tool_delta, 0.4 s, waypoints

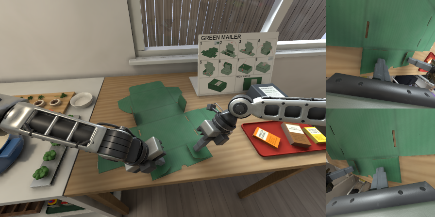R 127 449 235, -47 87 -17, 81 50 30, 0. L -8 449 184, 47 87 18, 81 -50 30, 0. Base. Head -7 46. Camera 472, 0 72 70, 100 0 0

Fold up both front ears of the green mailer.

R500501478488500500501 L500499479512500500500 B500500500
